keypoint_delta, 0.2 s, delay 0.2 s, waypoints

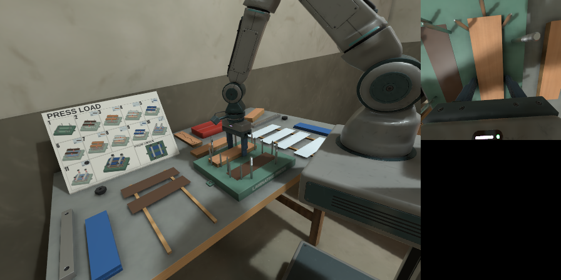R 69 357 666, 0 100 0, -59 1 81, 66. Base. Camera 404, -4 42 91, 99 10 0

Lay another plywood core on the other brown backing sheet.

R499465501502500500502501500 B501500500
